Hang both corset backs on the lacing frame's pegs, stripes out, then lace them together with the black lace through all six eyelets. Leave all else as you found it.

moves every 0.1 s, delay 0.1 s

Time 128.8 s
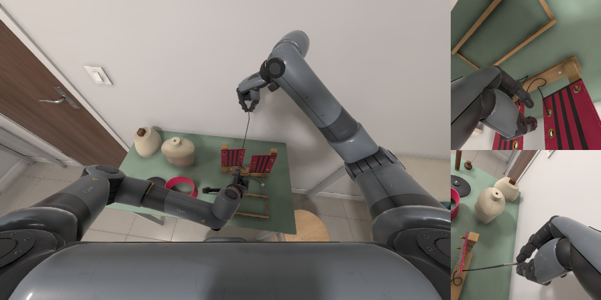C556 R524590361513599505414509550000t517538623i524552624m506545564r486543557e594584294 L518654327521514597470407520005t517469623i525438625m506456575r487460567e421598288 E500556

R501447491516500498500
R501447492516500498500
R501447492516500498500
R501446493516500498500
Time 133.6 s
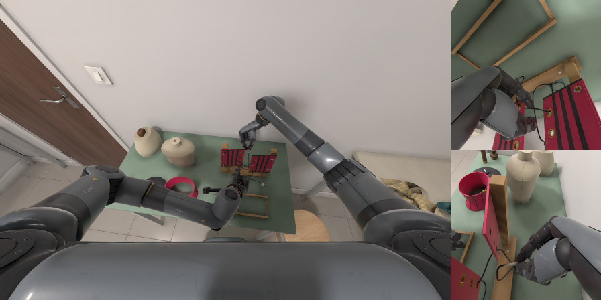C556 R530654357507587451413529539000t517538623i524552624m506545564r486543557e583596291 L518654327521514597470407520005t517469623i525438625m506456575r487460567e421598288 E500556

R500507499499500500500t502507497
hold
R500499499
hold
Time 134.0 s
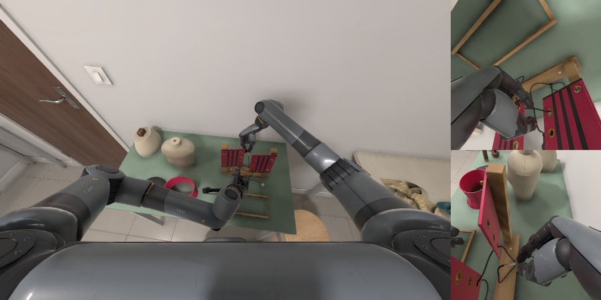C556 R530655356507586450412529539000t516538623i524552624m506545564r486543557e582597292 L518653327521514597470407520005t517469623i525438625m506456575r487460567e421598288 E500556

R500499496500503500500
R498499489499508500500
R497499483498511500500
R497498480498511500500
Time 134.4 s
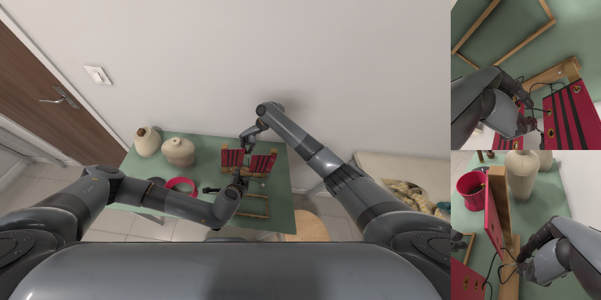C556 R529655352502586449417530546000t516538623i524552624m506545564r486543557e586599287 L518654327521514597470407520005t517469623i525438625m506456575r487460567e421598288 E500556

R498498482499508500500 L503500505
R498500485500504500500 L507501513
R499501491 L510502517500499500500
L510502516
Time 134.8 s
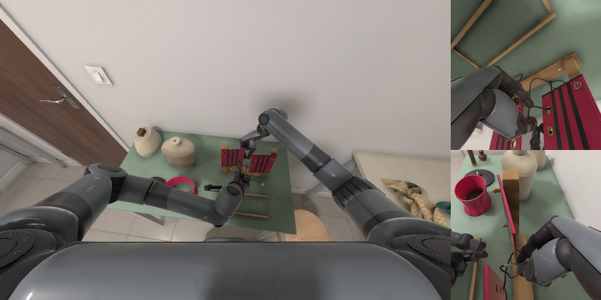C556 R528655346498586448420530553000t516538623i524552624m506545564r486543557e590602280 L521654332521513597469407519005t517469623i525438625m506456575r487460567e424598290 E500556

R500499500499500501500 L510501513
L510499510
L509499507
L507500505
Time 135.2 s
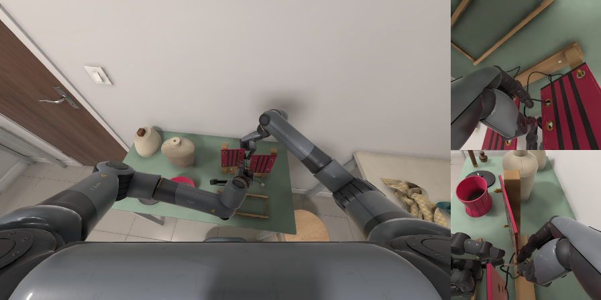C556 R528655346497585448420530552000t516538623i524552624m506545564r486543557e590602280 L525654336520513597469407519005t517469623i525438625m506456575r487460567e428598291 E500556

L506500504
L506500505
L505500503
L502500501
